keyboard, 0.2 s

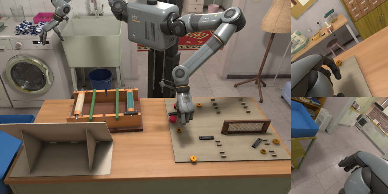R -590 615 1426, 0 100 0, -89 0 -46, 96, tips 17 -13 122, 29 106 123, 6 107 125, -18 107 121. L 175 740 811, 0 100 -1, -24 1 97, 17, tips 17 -23 107, 26 -69 109, 6 -44 75, -13 -40 67. Base. Camera 839, 1 60 80, 100 -1 0

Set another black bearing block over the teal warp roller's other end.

L> d46 f16 s12 x1
